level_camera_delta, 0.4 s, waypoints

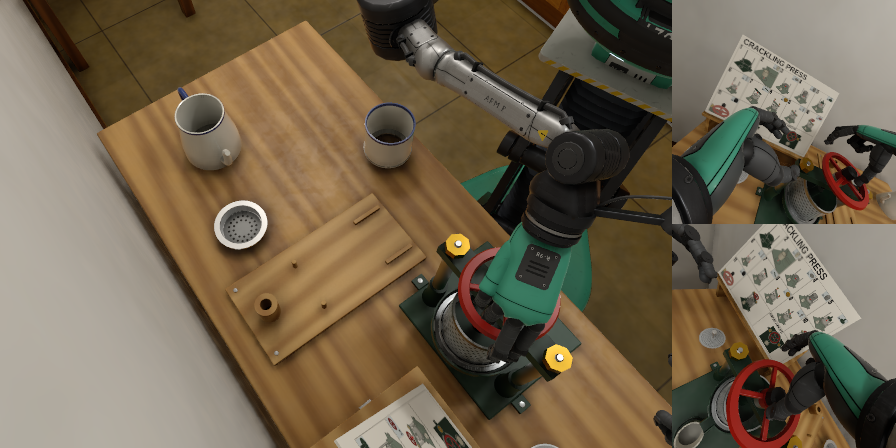R 197 620 165, 0 100 0, -41 0 -91, 89, tips 10 -8 123, 23 96 126, 6 96 126, -10 40 66, -21 39 60. L 352 595 72, -81 42 40, 44 0 90, 53, tips 14 -13 125, 23 -80 126, 6 -81 126, -10 -40 66, -21 -39 60. Base. Camera 917, -3 91 42, 100 3 0

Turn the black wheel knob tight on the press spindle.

R493500480500500500487t507507502i500500500m500500500r500500500l500500500 L500500500 B500500500
